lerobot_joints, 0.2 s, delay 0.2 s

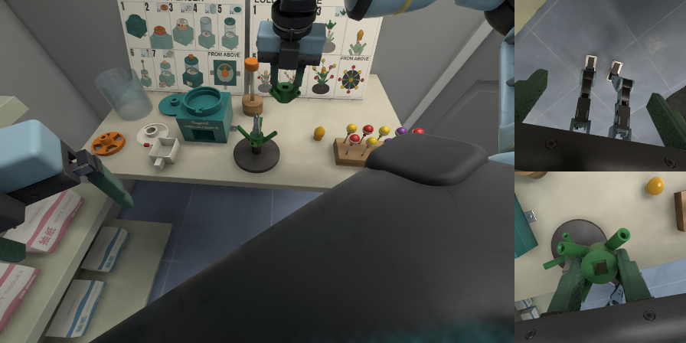R joints 147 56 -109 112 101 -92 93, 471 -303 201, 9 -9 -99, -65 -76 1, 35. L joints 147 33 -97 122 -63 85 -94, 363 104 221, 0 0 -100, 0 -100 0, 110. Torso joints 419. Base. Camera 168 -39 455, 48 -31 -82, -54 -84 0
{"right_j1.pos": 146.7, "right_j2.pos": 55.9, "right_j3.pos": -108.9, "right_j4.pos": 111.7, "right_j5.pos": 101.1, "right_j6.pos": -92.0, "right_j7.pos": 93.5, "right_grip.pos": 32, "left_j1.pos": 146.7, "left_j2.pos": 33.0, "left_j3.pos": -97.5, "left_j4.pos": 121.9, "left_j5.pos": -62.5, "left_j6.pos": 85.1, "left_j7.pos": -94.0, "left_grip.pos": 100, "t1.pos": 418.9, "forward.pos": 0.0, "left.pos": 0.0, "turn_left.pos": 0.0}

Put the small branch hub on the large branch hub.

{"right_j1.pos": 146.0, "right_j2.pos": 45.9, "right_j3.pos": -108.8, "right_j4.pos": 107.6, "right_j5.pos": 103.8, "right_j6.pos": -89.5, "right_j7.pos": 102.4, "right_grip.pos": 28, "left_j1.pos": 146.7, "left_j2.pos": 32.9, "left_j3.pos": -97.4, "left_j4.pos": 121.9, "left_j5.pos": -62.5, "left_j6.pos": 85.0, "left_j7.pos": -94.0, "left_grip.pos": 100, "t1.pos": 418.9, "forward.pos": 0.1, "left.pos": -0.1, "turn_left.pos": 0.0}
